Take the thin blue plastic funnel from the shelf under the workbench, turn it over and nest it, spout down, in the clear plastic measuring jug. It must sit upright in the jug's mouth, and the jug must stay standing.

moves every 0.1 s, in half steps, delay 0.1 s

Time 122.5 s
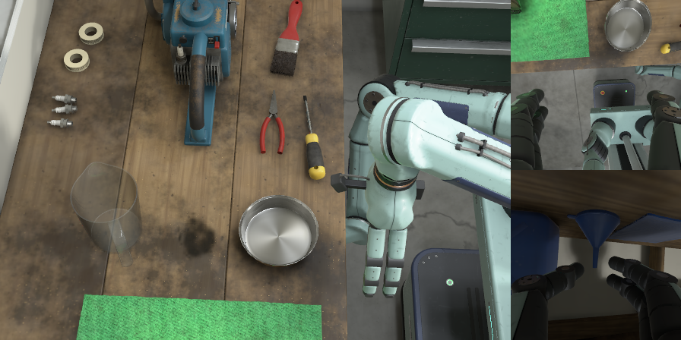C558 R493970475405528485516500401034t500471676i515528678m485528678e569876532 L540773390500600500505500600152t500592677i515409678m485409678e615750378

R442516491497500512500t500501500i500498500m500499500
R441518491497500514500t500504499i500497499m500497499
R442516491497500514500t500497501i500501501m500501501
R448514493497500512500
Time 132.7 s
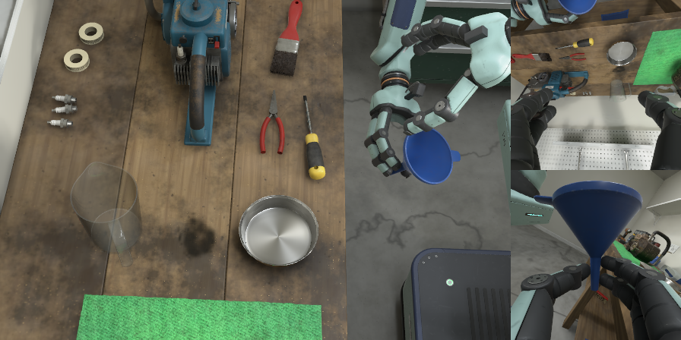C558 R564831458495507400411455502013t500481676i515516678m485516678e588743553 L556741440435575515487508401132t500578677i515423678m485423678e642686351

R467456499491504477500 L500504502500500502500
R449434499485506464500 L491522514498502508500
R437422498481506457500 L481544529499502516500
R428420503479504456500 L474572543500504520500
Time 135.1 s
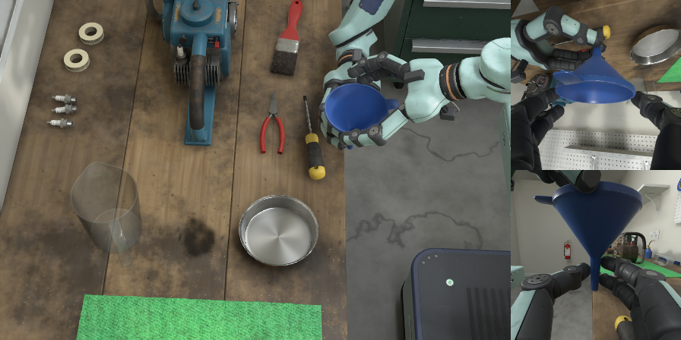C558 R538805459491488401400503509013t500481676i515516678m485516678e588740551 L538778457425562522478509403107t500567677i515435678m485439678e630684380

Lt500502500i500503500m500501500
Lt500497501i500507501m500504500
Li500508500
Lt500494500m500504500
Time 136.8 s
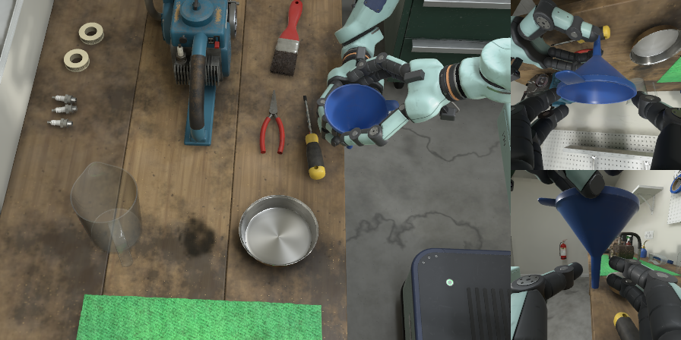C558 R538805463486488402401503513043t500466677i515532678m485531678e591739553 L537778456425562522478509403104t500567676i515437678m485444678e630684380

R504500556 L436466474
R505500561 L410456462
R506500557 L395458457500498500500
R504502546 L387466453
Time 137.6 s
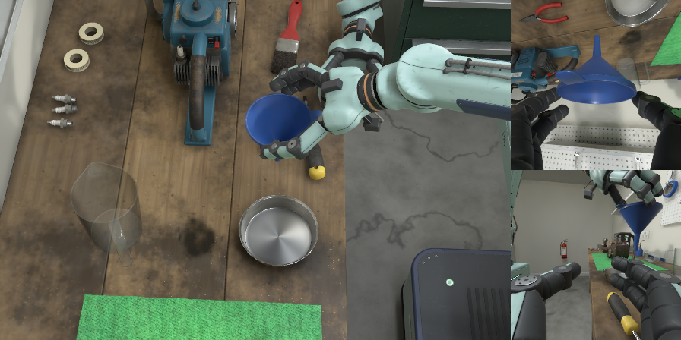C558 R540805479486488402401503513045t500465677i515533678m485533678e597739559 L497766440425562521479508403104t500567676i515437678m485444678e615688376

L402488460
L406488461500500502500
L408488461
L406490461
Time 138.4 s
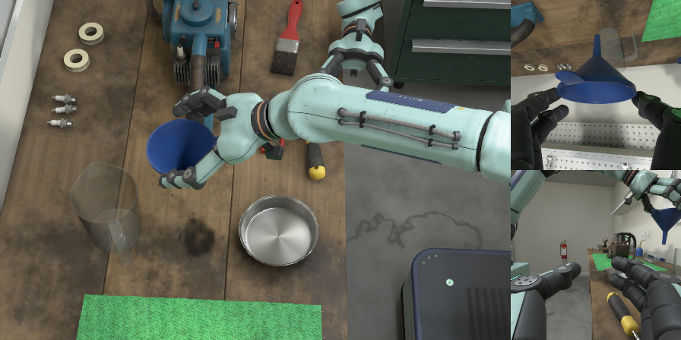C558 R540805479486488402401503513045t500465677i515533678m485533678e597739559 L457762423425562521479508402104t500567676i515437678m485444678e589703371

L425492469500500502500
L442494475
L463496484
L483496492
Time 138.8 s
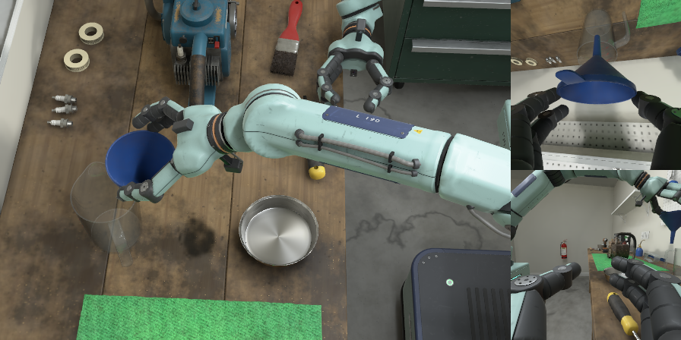C558 R539805479486488402401503513045t500465677i515533678m485533678e597739559 L445760418424562521479507402104t500567676i515437678m485444678e579710370

hold
hold
hold
L487500505
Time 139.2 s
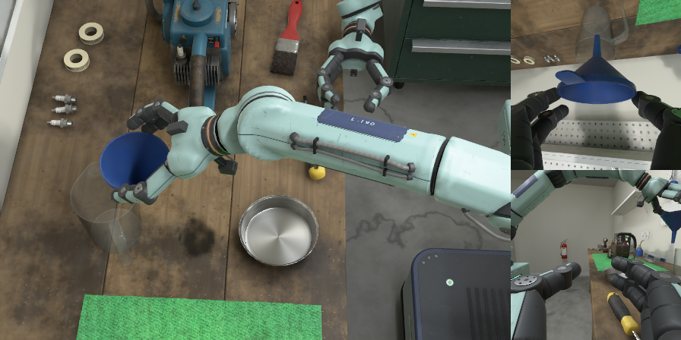C558 R540805479486488402401503513045t500465677i515533678m485533678e597739559 L444760418424562521479507402104t500567676i515437678m485444678e579711370

L473498510
L460500516
L453502518498500500500
L451504518
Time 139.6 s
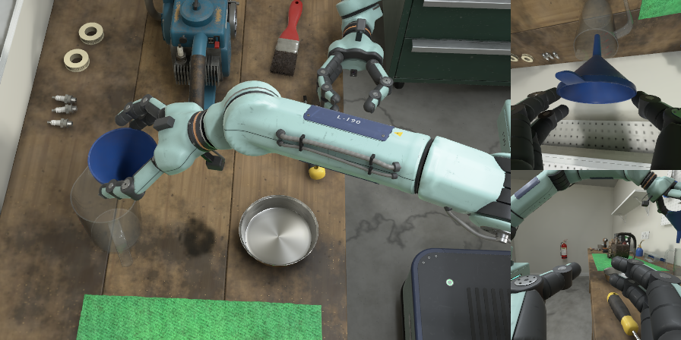C558 R540805479486488402401503513045t500465677i515533678m485533678e597739559 L437760421424562520479507402104t500567676i515437678m485444678e572718374

L453512518
L458540515500498500500
L463568512
L474584509500500500500
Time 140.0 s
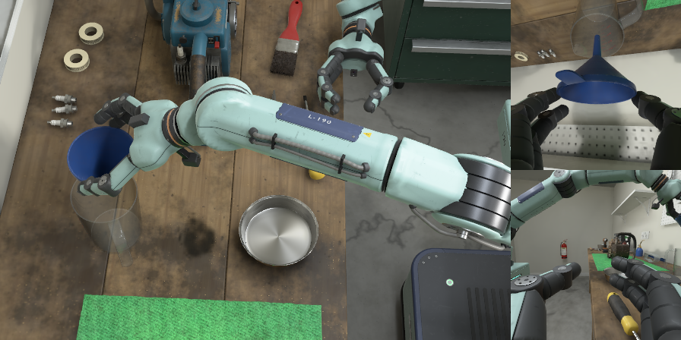C558 R540805479486488402401503513045t500465677i515533678m485533678e597739559 L428768424425563520480506402104t500567676i515437678m485444678e564729381

L485584503
L492572500
L494556501
L496532501
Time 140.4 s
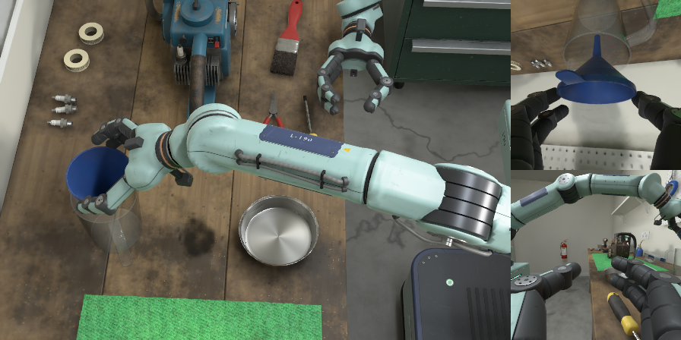C558 R540805479486488402401503513045t500465677i515533678m485533678e597739559 L425783424425563520480507402104t500567676i515437678m485444678e561734381

L500512500
hold
hold
hold
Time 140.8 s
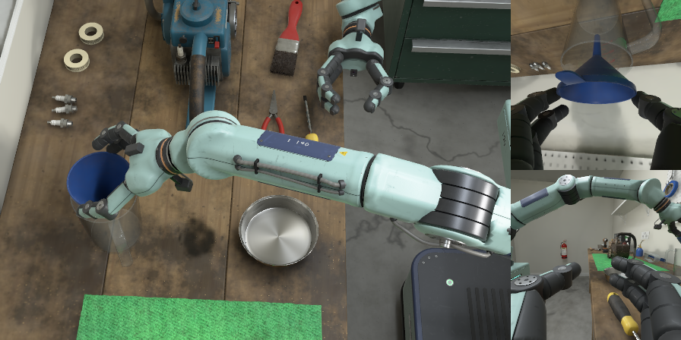C558 R540805479486488402401503513045t500465677i515533678m485533678e597739559 L425785424425563520480506402104t500567676i515437678m485444678e561734380

L500512500
L500522500
L498532500
L498532500
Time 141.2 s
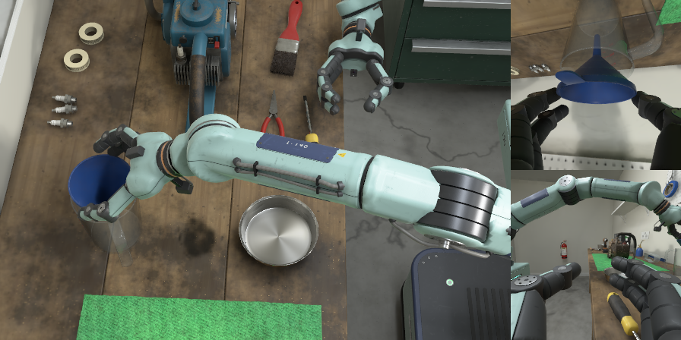C558 R540805479486488402401503513045t500465677i515533678m485533678e597739559 L425789425425563520480506402104t500567676i515437678m485444678e560735380

L500530500
L500522500
L500516500
L500514500
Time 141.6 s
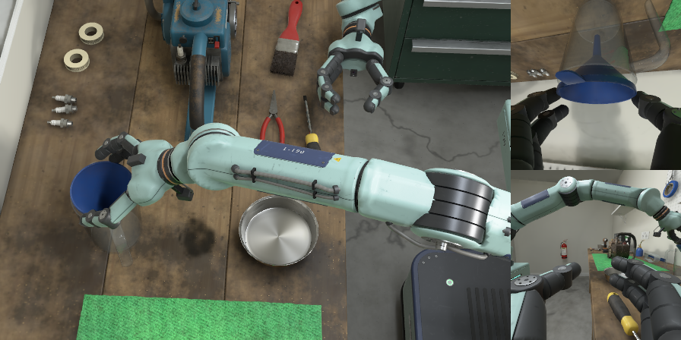C558 R540805479486488402401503513045t500465677i515533678m485533678e597739559 L425794425425563520480506402104t500567676i515437678m485444678e560736381

hold
L500504500
hold
hold
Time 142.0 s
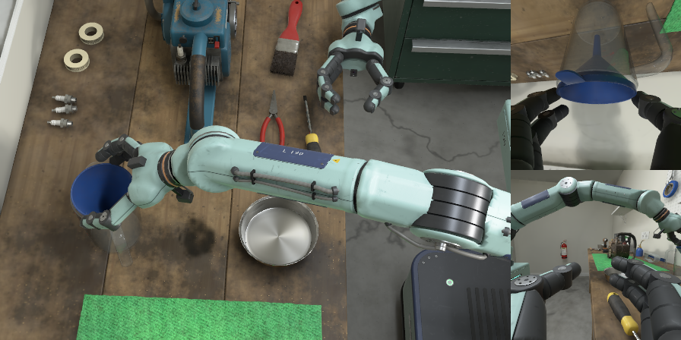C558 R540805479486488402401503513045t500465677i515533678m485533678e597739559 L425795425425563520480507402104t500567676i515437678m485444678e559737381

hold
hold
hold
Lt500498500i500503500
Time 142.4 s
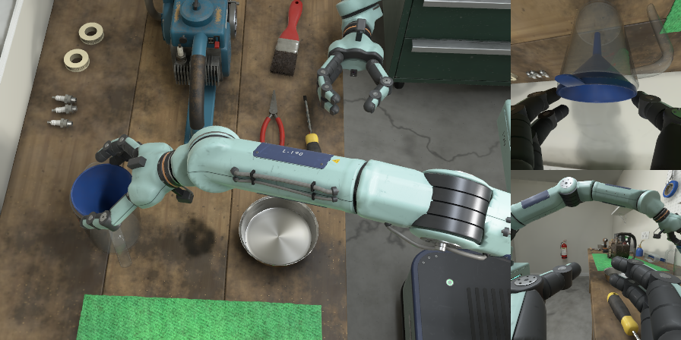C558 R540805479486488402401503513045t500465677i515533678m485533678e597739559 L425795425425563520480507402104t500567676i515437678m485444678e559737381

L500500500500498500500t500499500i500500501
Lt500501500i500499500m500499500
L502500500500496500500i500499500
Lt500501500i500499500m500498500
Lt500502500i500499500m500498500
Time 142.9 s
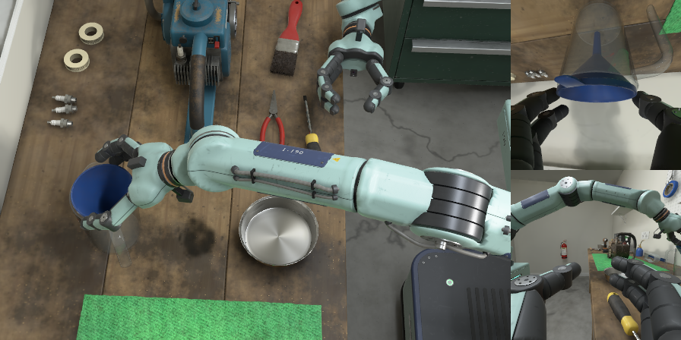C558 R540805479486488402401503513045t500465677i515533678m485533678e597739559 L425795425424563518482507402107t500569676i515436678m485444678e560736382

L500498500500498500500t500505500i500495500m500494500
L500498500500496500500t500507500i500493500m500488500
L500500502500496500500t500508500i500490500m500484500
L500496500t500510500i500490500m500484500
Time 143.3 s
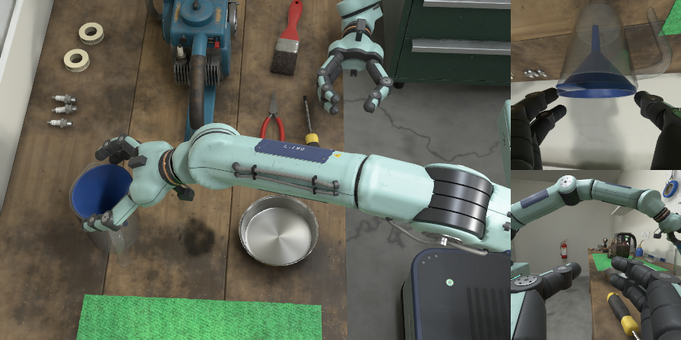C558 R540805479486488402401503513045t500465677i515533678m485533678e597739559 L425795425424563517483507402119t500574676i515431678m485436678e560736383

L505478497500498500500t500508500i500490500m500487500
L515454495
L535442491t500501500
L552440487t500499500
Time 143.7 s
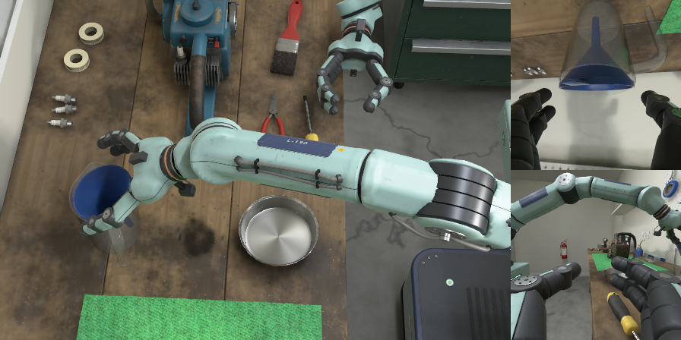C558 R540805479486488402401503513045t500465677i515533678m485533678e597739559 L427789424424563516485507401141t500583676i515420678m485420678e564730382

L564452481
L570466480
L574474479
L576478480
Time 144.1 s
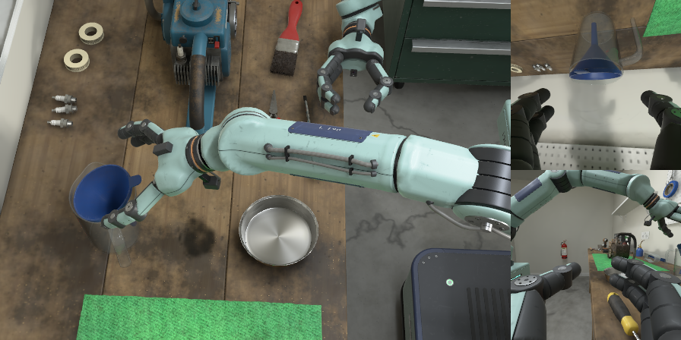C558 R540805479486488402401503513045t500465677i515533678m485533678e597739559 L440780421423562516485507401140t500582676i515419678m485420678e576714377

L570480480
L557484484
L531492490
L511498496
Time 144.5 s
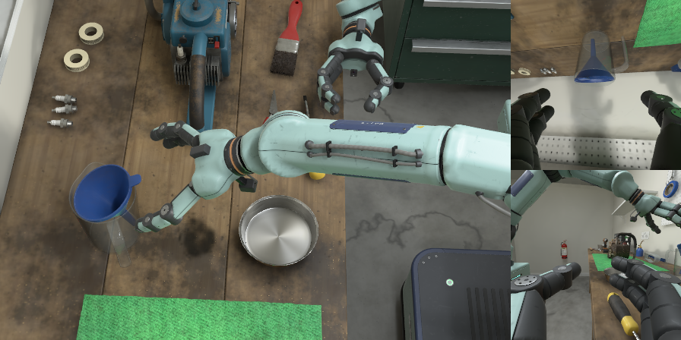C558 R540805479486488402401503513045t500465677i515533678m485533678e597739559 L453776417423562517484507401140t500582676i515419678m485420678e585705375

hold
hold
hold
hold
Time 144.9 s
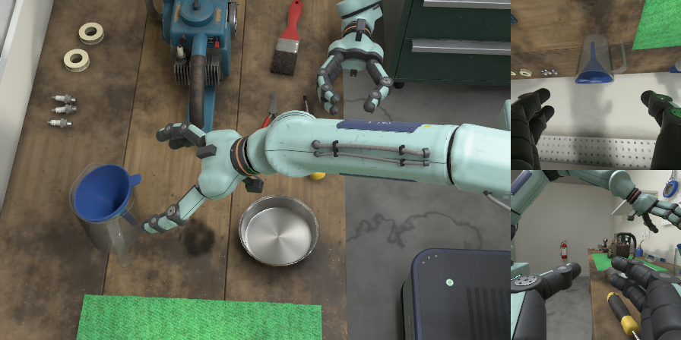C558 R540805479486488402401503513045t500465677i515533678m485533678e597739559 L454776417424563516485507401140t500582676i515419678m485420678e585705374

hold
L485504493
L469510483
L449520472
L439524468
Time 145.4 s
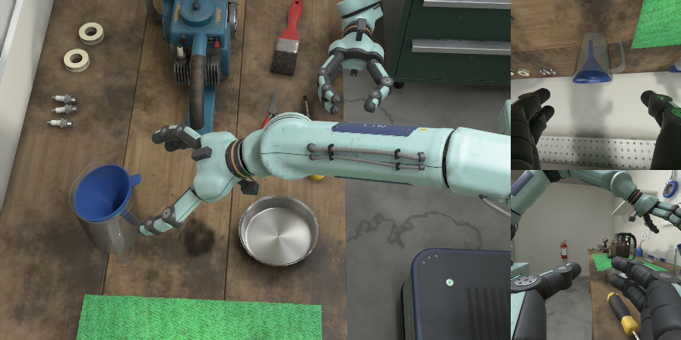C558 R540805479486488402401503513045t500465677i515533678m485533678e597739559 L450778415424563516485507401140t500582676i515419678m485420678e581709373

L443522469
L453520473
L465518482
L474520488
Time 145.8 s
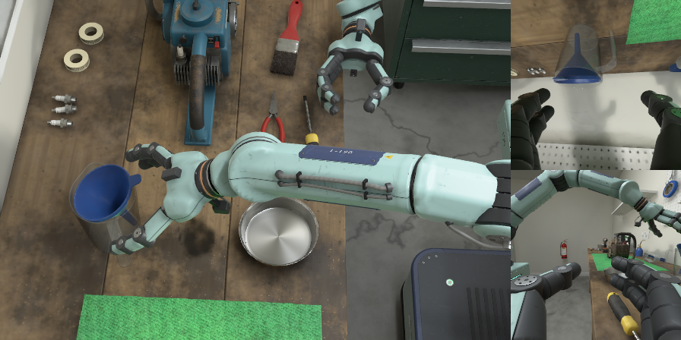C558 R540805479486488402401503513045t500465677i515533678m485533678e597739559 L439782409424563516485507401140t500582676i515419678m485420678e573718370

L483518494
L492516498
L498508502
L500504500
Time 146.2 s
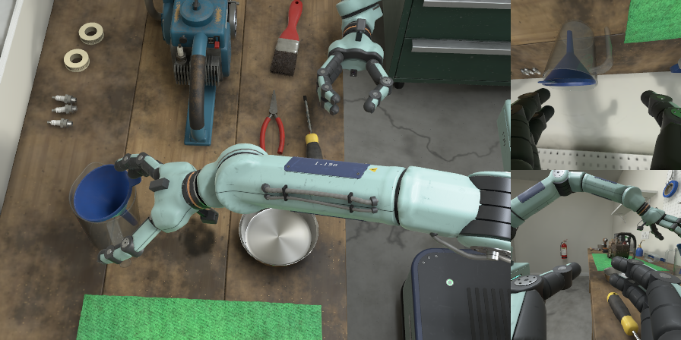C558 R540805479486488402401503513045t500465677i515533678m485533678e597739559 L436786408424563516485507401140t500582676i515419678m485420678e570720370

hold
hold
L502502500
L502506500
L502508498
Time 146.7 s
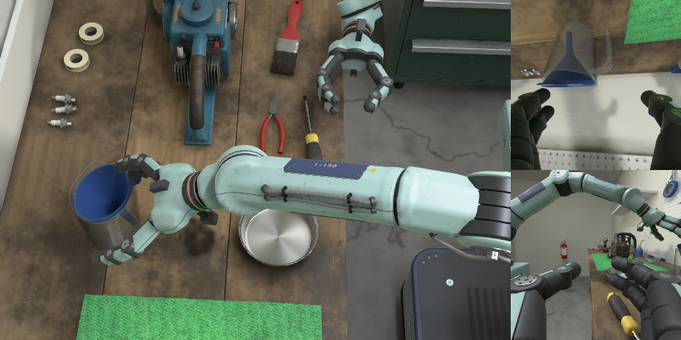C558 R540805479486488402401503513045t500465677i515533678m485533678e597739559 L436786408424563516485507401140t500582676i515419678m485420678e570720370

L500508498
L500508500
L502508500
L504508501
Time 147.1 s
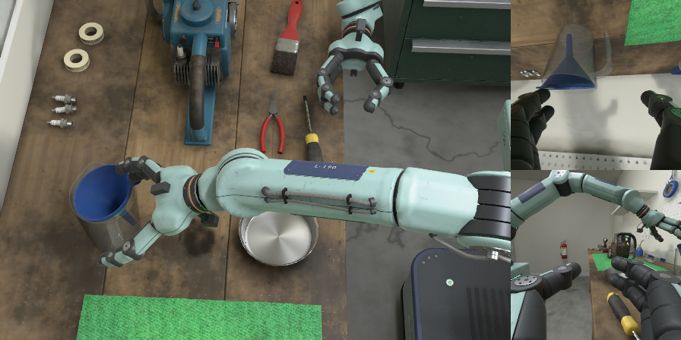C558 R540805479486488402401503513045t500465677i515533678m485533678e597739559 L436788407424563516485507401140t500582676i515419678m485420678e570720370

L504506499
L504506501
hold
L500500500
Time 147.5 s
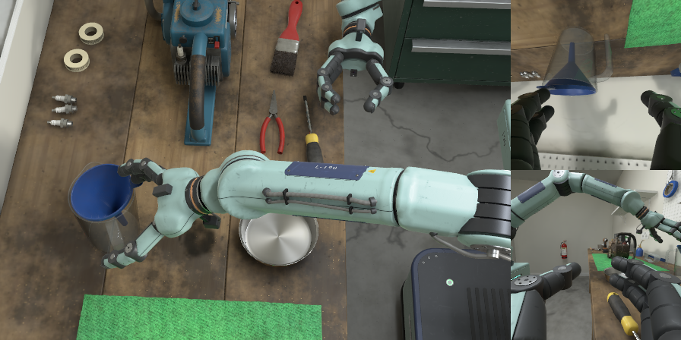C558 R540805479486488402401503513045t500465677i515533678m485533678e597739559 L437790408424563516485507401140t500582676i515419678m485420678e571720370

hold
hold
hold
L500502500
L502506500
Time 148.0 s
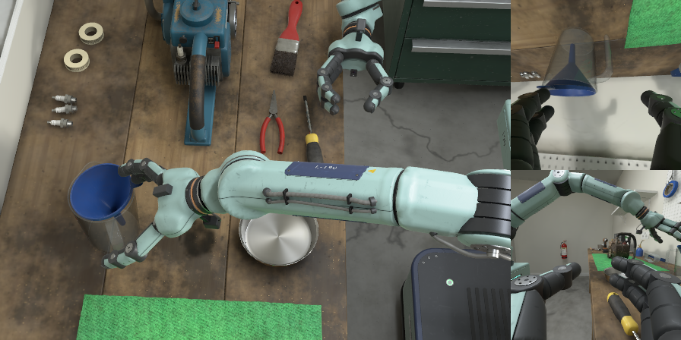C558 R540805479486488402401503513045t500465677i515533678m485533678e597739559 L437790407424563516485507401140t500582676i515419678m485420678e570720370

L502508500
L502506500
L500506500
L500506500
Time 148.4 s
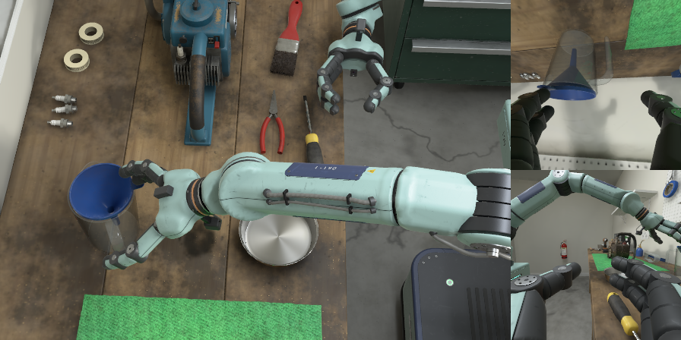C558 R540805479486488402401503513045t500465677i515533678m485533678e597739559 L437791408424563516485507401140t500582676i515419678m485420678e570720370

hold
hold
Li500501500
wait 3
L498500500
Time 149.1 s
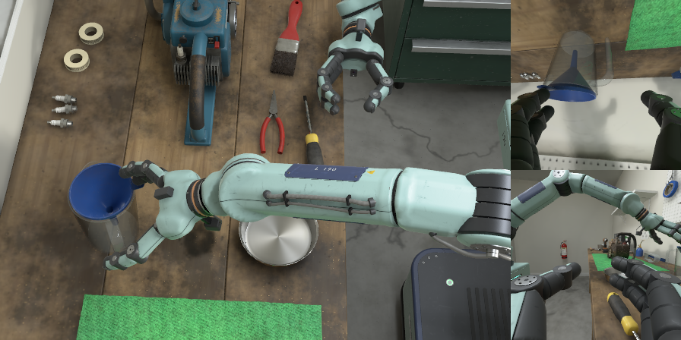C558 R540805479486488402401503513045t500465677i515533678m485533678e597739559 L437791408424563517485507401141t500582676i515419678m485420678e570720370

L498498500498500502500i500502501
hold
L500496500
L498496498498500500500
hold
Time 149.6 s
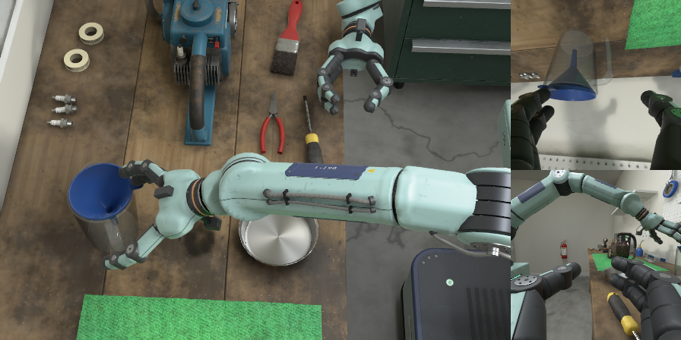C558 R540805479486488402401503513045t500465677i515533678m485533678e597739559 L437791407424563516485506401140t500582676i515420678m485420678e570720371

L500498500i500499500
hold
hold
hold
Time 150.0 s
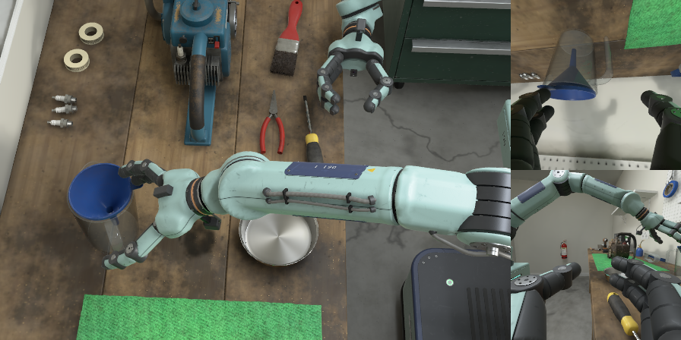C558 R540805479486488402401503513045t500465677i515533678m485533678e597739559 L437791408424563516485506401140t500582676i515419678m485420678e570720371

L500498500
L500496500502500500500
hold
L500496498
hold
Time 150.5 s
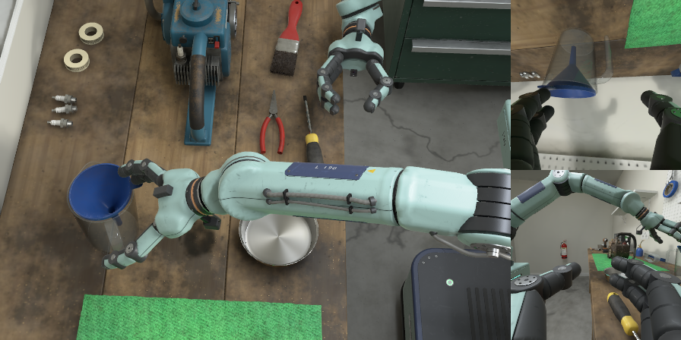C558 R540805479486488402401503513045t500465677i515533678m485533678e597739559 L437790407424562516485507401140t500582676i515419678m485420678e570720370

hold
hold
L500498500
L498494500
L498492500
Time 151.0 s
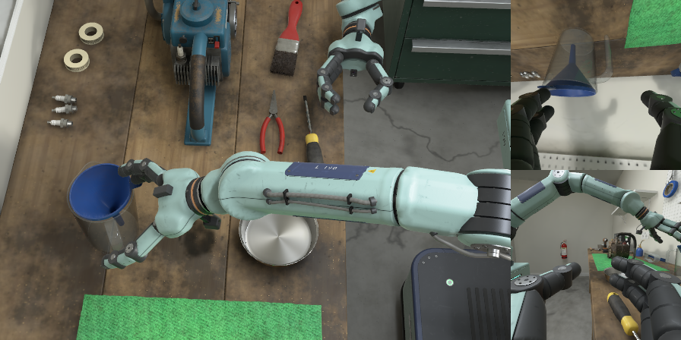C558 R540805479486488402401503513045t500465677i515533678m485533678e597739559 L436789407424562516485507401140t500582676i515419678m485420678e571720370

L498492500
L498492502
L498492502
L498492500
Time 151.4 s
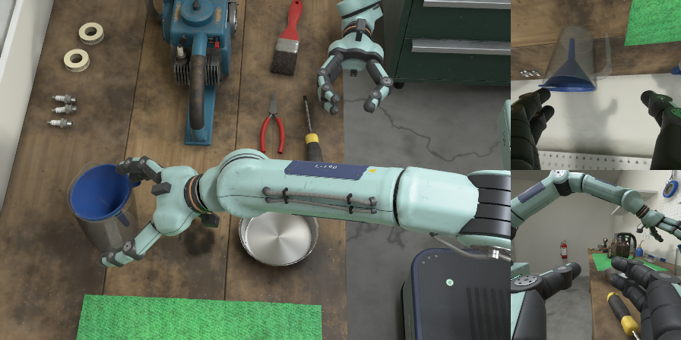C558 R540805479486488402401503513045t500465677i515533678m485533678e597739559 L436788408424562516485507401140t500582676i515419678m485420678e570720370

L498490500
L494484507500498500500
L490480518500496500500
L484488535500488500500
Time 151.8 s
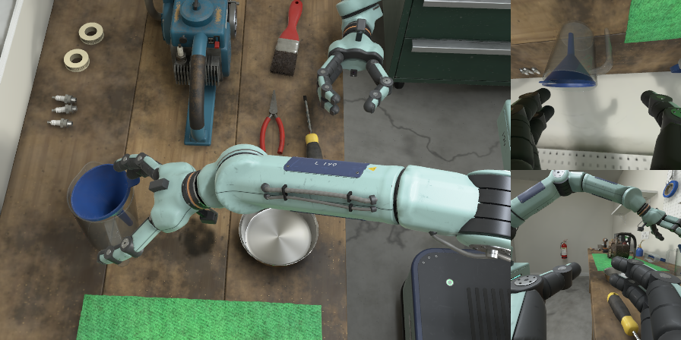C558 R540805479486488402401503513045t500465677i515533678m485533678e597739559 L435785409423562516486507401140t500582676i515419678m485420678e570720371

L482500545502482500500
L479510557502476500500
L477514558502476502500
L478516553502482502500
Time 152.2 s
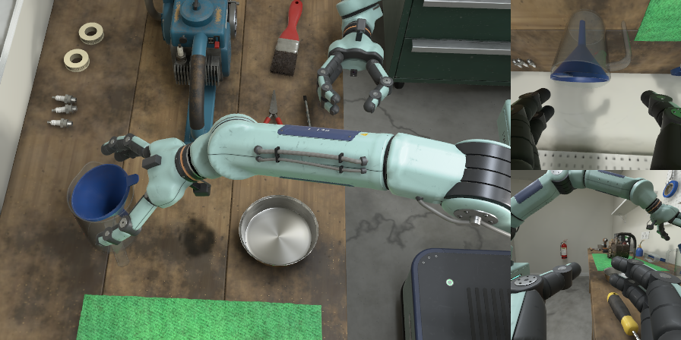C558 R540805479486488402401503513045t500465677i515533678m485533678e597739559 L430786419422562505500509400140t500582676i515419678m485420678e567725388

L483516539502488502500
L491512521
hold
hold
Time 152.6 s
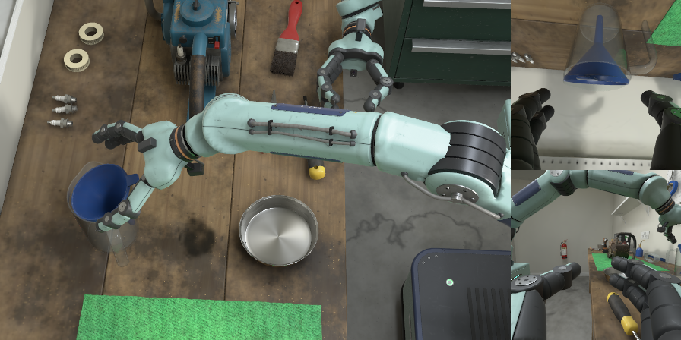C558 R540805479486488402401503513045t500465677i515533678m485533678e597739559 L428788425421562501506509401140t500582676i515419678m485420678e565730395

hold
hold
L498506500498498500500t500496501i500503500m500503500
L496512499496496499500t500494501i500504500m500504500
L496520501496494499500t500495500i500504500
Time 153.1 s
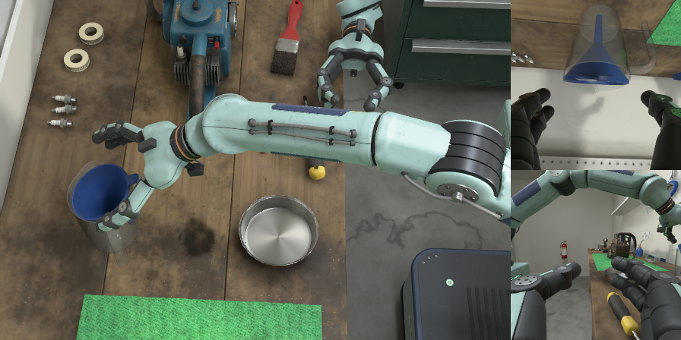C558 R540805479486488402401503513045t500465677i515533678m485533678e597739559 L428789424421562500506509401137t500581677i515421678m485421678e565731396

L495522503496492499500i500504500m500504500
L495518503498492500500t500499500i500504500m500504500
L496514501498494500500t500498500i500504500
L497510497498496500500t500497500
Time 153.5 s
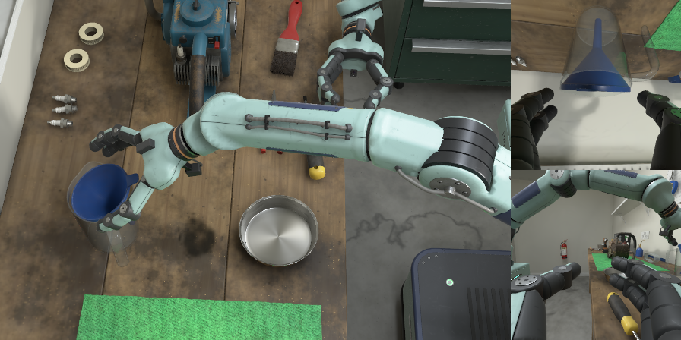C558 R540805479486488402401503513045t500465677i515533678m485533678e597739559 L427793425422562495511506401128t500577677i515426678m485426678e564735400

L498510500498496500500t500499500i500501500
Lt500498500i500502500m500503500
Lt500499500i500501500m500501500
Lt500498500i500502500m500501500
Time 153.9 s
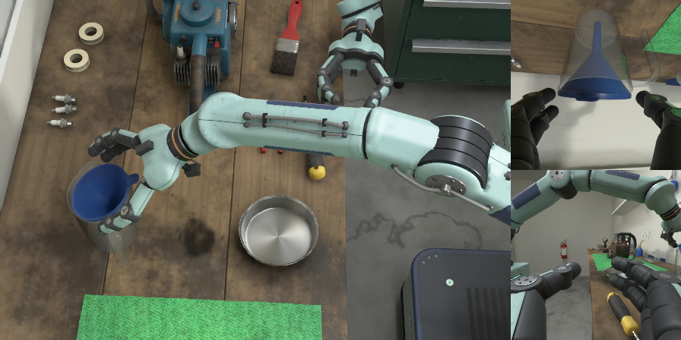C558 R540805479486488402401503513045t500465677i515533678m485533678e597739559 L426795425422562493514505401124t500574677i515428678m485428678e563736402

Lt500500499i500499500m500499500
hold
Lt500498500i500503500m500503500
Lt500494501i500507500m500506500
L500500502t500491501i500510500m500510500
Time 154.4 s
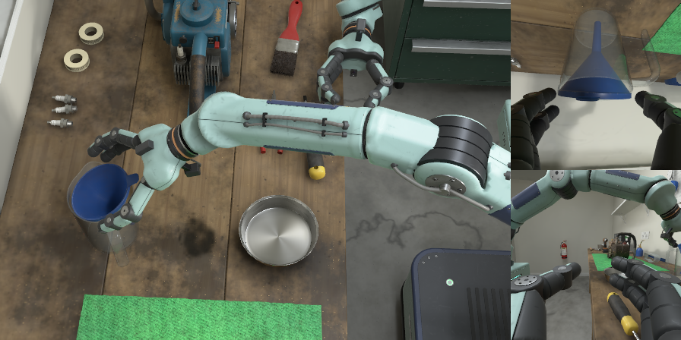C558 R540805479486488402401503513045t500465677i515533678m485533678e597739559 L426795425422562493514505401118t500571677i515431678m485431678e563736402

Lt500489500i500511500m500511500
L500500500i500498500m500504500
Lt500506500m500504500
Lt500504500i500503500m500500499
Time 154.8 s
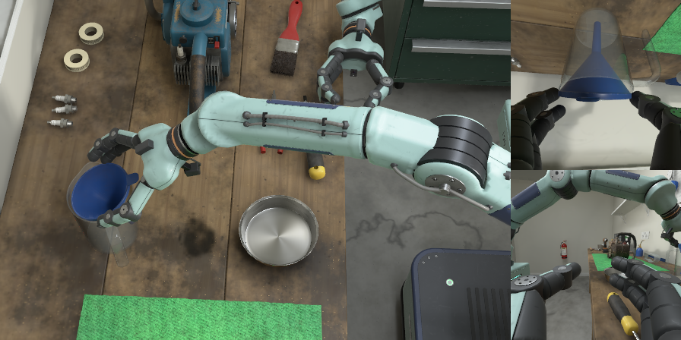C558 R540805479486488402401503513045t500465677i515533678m485533678e597739559 L426795425422562493514505401106t500565677i515433678m485439678e563736402

Lt500502500i500506500m500502500
Lt500496500i500508500m500503500
Lt500495500i500507500m500504500
Lt500496500i500506500m500504500
